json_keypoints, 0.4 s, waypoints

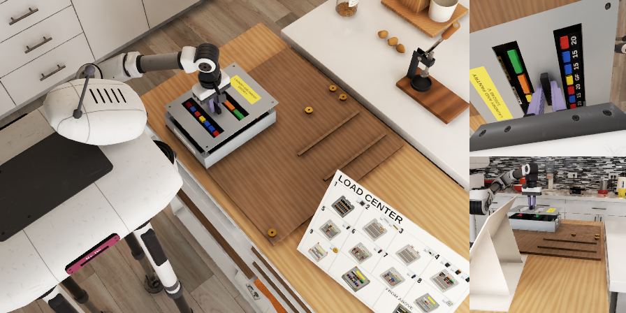R 534 112 130, 1 1 -100, -100 1 -1, 14. Base. Camera -8 -806 1476, 30 45 -84, 78 -62 -6
{"arm": {"points": [532.7, 111.4, 250.3, 550.4, 111.8, 130.5, 516.6, 112.2, 130.2]}, "base": [0.0, 0.0, 0.000]}

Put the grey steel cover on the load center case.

{"arm": {"points": [526.7, 118.8, 244.3, 537.9, 119.4, 124.4, 517.6, 119.6, 124.3]}, "base": [0.1, 0.0, 0.000]}
